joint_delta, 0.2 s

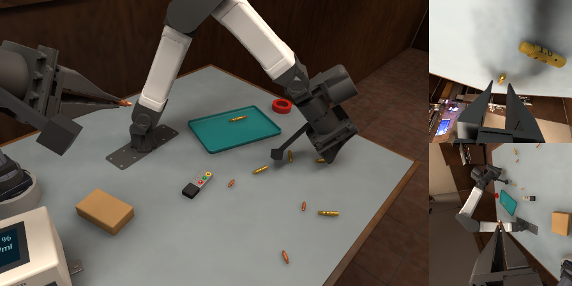R joints 52 -6 91 41 58 -117, 286 79 322, 1 86 -51, 10 -51 -86, 5. L joints -31 22 110 8 99 11, 450 555 19, 47 47 -75, -71 71 0, 30. Camera 584 -111 527, -46 64 -62, 79 62 5

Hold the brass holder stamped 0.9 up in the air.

R500500500500500500496 L500507505488500500500
